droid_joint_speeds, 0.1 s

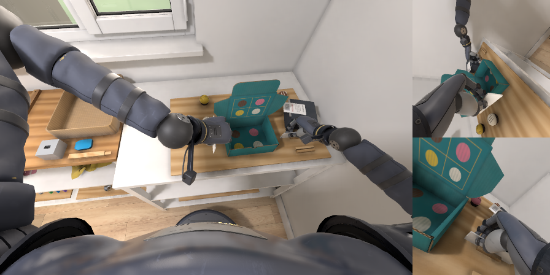R joints -9 61 -11 109 43 -36 25, 486 -366 54, 17 11 -98, 98 10 18, 0, tips 15 40 124, 24 53 125, 5 53 126, -10 40 60, -21 40 54. L joints 104 21 -120 133 30 -50 48, 386 -33 183, 46 6 -88, -11 99 1, 0, tips 15 -40 124, 25 -51 125, 6 -54 125, -10 -42 56, -22 -42 51. Torso joints 782. Base. Camera 118 -1 638, 51 0 -86, -1 -100 0

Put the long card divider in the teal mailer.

[-0.01, 0.07, 0.05, 0.07, 0.04, -0.05, 0.04, 1.00, 0.000, 0.000, 0.000, 0.000, 0.000, 0.000, 0.000, 0.000, 0.000, 0.000, 0.000, 0.000, 0.000, -0.001, -0.010, 0.00, 0.00, 0.00, 0.00, 0.00, 0.00, 0.00, 1.00, 0.000, 0.000, 0.000, 0.000, 0.000, 0.000, 0.000, 0.000, 0.000, 0.000, 0.000, 0.000, 0.000, 0.000, 0.000, 0.001, 0.000, 0.000, 0.00]
